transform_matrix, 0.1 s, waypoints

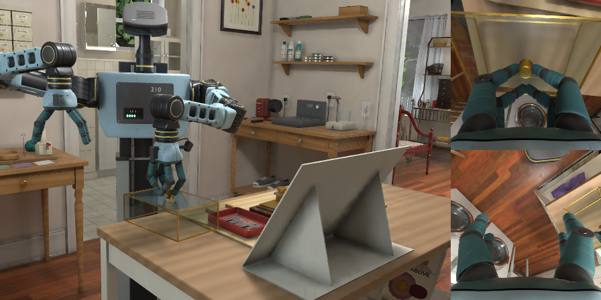R 448 -236 240, 0 0 -100, 7 100 0, 112, tips 19 -66 131, 19 66 131, -19 66 131, -19 -66 131. L 562 34 117, 0 -1 -100, 81 59 0, 14, tips 18 15 129, 19 -16 130, -19 -4 126, -19 5 126. Base. Camera 1703 -63 435, -96 21 -18, 21 98 3
right matrix: -0.998 0.069 -0.003 0.448 0.069 0.998 0.001 -0.236 0.003 0.001 -1.000 0.240; gripper: 0.112; thumb: 0.019 -0.066 0.131; index: 0.019 0.066 0.131; middle: -0.019 0.066 0.131; ring: -0.019 -0.066 0.131
left matrix: -0.585 0.811 0.001 0.562 0.811 0.585 -0.008 0.034 -0.007 -0.003 -1.000 0.117; gripper: 0.014; thumb: 0.018 0.015 0.129; index: 0.019 -0.016 0.130; middle: -0.019 -0.004 0.126; ring: -0.019 0.005 0.126
base: 0.000 0.000 0.000

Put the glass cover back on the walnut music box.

right matrix: -0.998 0.066 -0.002 0.447 0.066 0.998 0.000 -0.236 0.002 0.000 -1.000 0.240
left matrix: -0.579 0.816 -0.001 0.557 0.816 0.579 0.003 0.054 0.003 0.001 -1.000 0.202; gripper: 0.000; thumb: 0.018 -0.017 0.108; index: 0.019 0.032 0.089; middle: -0.019 0.030 0.094; ring: -0.019 -0.030 0.095
base: 0.000 0.000 -0.001
